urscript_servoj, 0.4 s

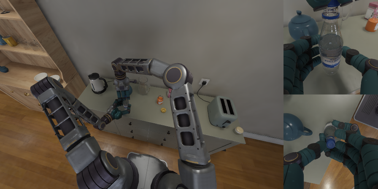R joints -24 67 31 72 -48 69 -132, 631 328 1106, 0 0 -100, -94 -35 0, 25, tips 0 -28 232, 37 23 234, 0 26 235, -37 22 234. L joints 50 54 1 129 -60 -66 65, 628 330 956, 89 -32 -33, -34 -94 0, 54, tips 0 42 231, 37 -34 234, 0 -40 234, -37 -40 234. Torso joints 232. Camera 51 23 1928, 60 14 -79, 23 -97 0
servoj([-0.4155, 1.1760, 0.5474, 1.2506, -0.8298, 1.2114, -2.3099]) # right
rq_move(223) # right
set_thumb([0.000, -0.028, 0.232]) # right
set_index([0.037, 0.023, 0.234]) # right
set_middle([0.000, 0.026, 0.235]) # right
set_ring([-0.037, 0.022, 0.234]) # right
servoj([0.8798, 0.9489, 0.0247, 2.2434, -1.0434, -1.1486, 1.1389]) # left
rq_move(187) # left
set_thumb([0.000, 0.042, 0.231]) # left
set_index([0.037, -0.034, 0.234]) # left
set_middle([0.000, -0.040, 0.234]) # left
set_ring([-0.037, -0.040, 0.234]) # left
set_torso([0.232])

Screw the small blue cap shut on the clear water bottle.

servoj([-0.4141, 1.1768, 0.5466, 1.2527, -0.8318, 1.2066, -2.3089]) # right
rq_move(242) # right
set_thumb([0.000, -0.025, 0.231]) # right
set_middle([0.000, 0.021, 0.234]) # right
servoj([0.8798, 0.9482, 0.0246, 2.2435, -1.0438, -1.1479, 1.1398]) # left
rq_move(206) # left
set_thumb([0.000, 0.023, 0.226]) # left
set_index([0.037, -0.024, 0.232]) # left
set_middle([0.000, -0.032, 0.233]) # left
set_ring([-0.037, -0.030, 0.232]) # left
